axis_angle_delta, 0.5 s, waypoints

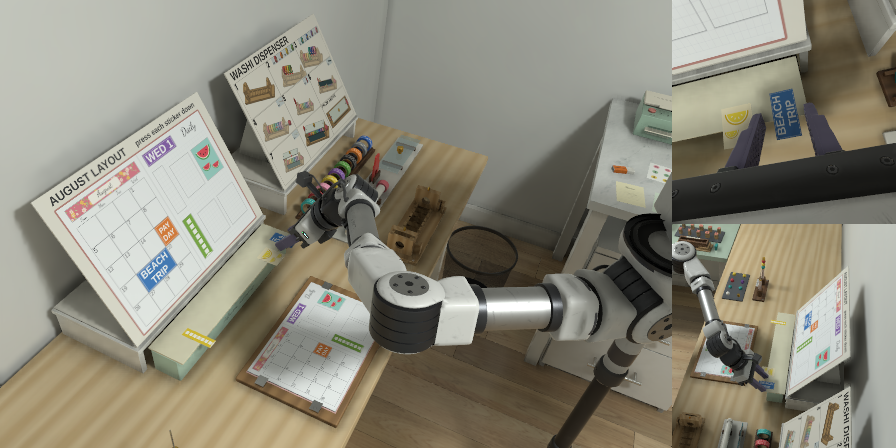R 822 -278 76, 62 -19 -76, -30 -95 0, 44. Camera 645 632 908, 6 -76 -65, -99 -14 7

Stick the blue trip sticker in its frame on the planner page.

position: 0.1 -0.1 -0.1; rotation: -0.12 -0.66 -0.74 0.1; gripper: 2.4
